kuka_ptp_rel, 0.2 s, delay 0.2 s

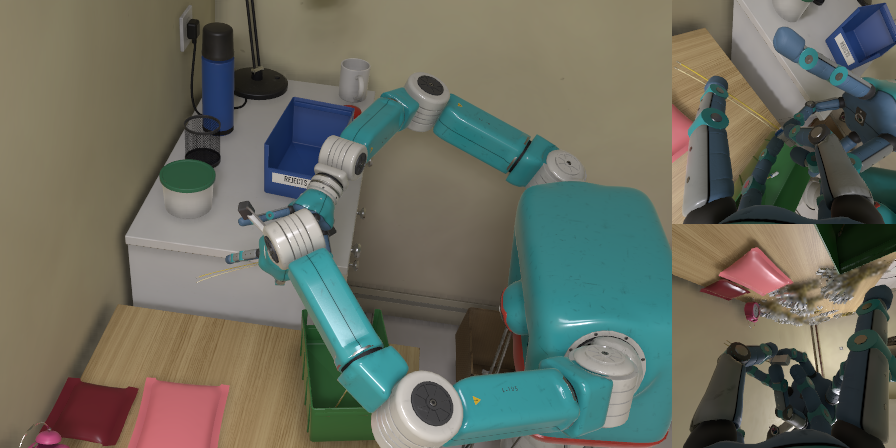R joints 110 42 -82 88 -70 27 141, 561 89 250, 32 82 -47, -43 57 70, 24, tips 0 -19 123, 95 0 110, 0 19 123, -95 0 110. L joints 94 54 -53 82 -69 73 -27, 573 104 254, 18 -65 -74, 14 -73 67, 6, tips 0 9 123, 78 0 121, 0 -10 123, -80 0 121. Torso joints 265. Camera 439 1081 1068, 4 -80 -59, -99 -11 9

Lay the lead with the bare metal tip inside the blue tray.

R: GRIP(13.3)
R: SET_thumb({thumb_x 0.0, thumb_y 1.0, thumb_z 0.0})
R: SET_middle({middle_x 0.0, middle_y -1.0, middle_z 0.0})
L: GRIP(0.0)
